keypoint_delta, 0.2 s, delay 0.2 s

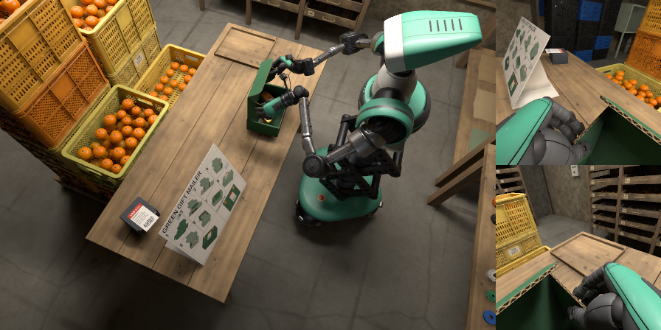R 129 1222 1150, -68 73 -6, -10 -1 100, 0, tips 18 42 124, 22 56 126, 3 52 125, -12 48 120, -27 50 109. L 62 1223 926, -52 73 44, 65 1 76, 0, tips 19 -40 124, 23 -55 125, 5 -51 125, -12 -47 119, -28 -49 109. Base. Camera 1409, 1 89 46, 100 -1 0

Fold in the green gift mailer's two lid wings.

R497500486499501501500501501t501530484i497476489m501492495r500500500l500501500 L505502513500501499501501499t499471485i497521490m500510495r500501500l500499500 B500500500
